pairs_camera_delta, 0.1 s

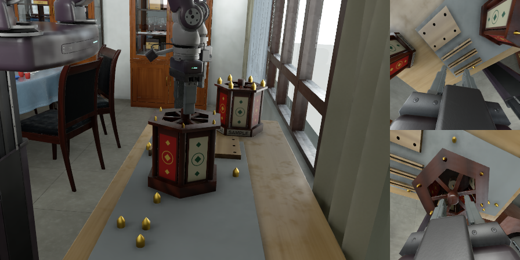R -28 -61 932, -5 94 33, 45 31 -84, 46. L -2 -148 1165, -5 95 32, -75 17 -64, 40. Base. Camera 471, 4 -94 -32

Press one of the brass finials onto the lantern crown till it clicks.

R: position x=-20 y=-6 z=-36 rotation rx=+0.0 ry=+0.1 rz=-0.4 grip=-8 | L: position x=-1 y=+0 z=+0 rotation rx=+0.1 ry=+0.0 rz=-0.1 | base forward=+0 left=+0 turn_left=+0.0
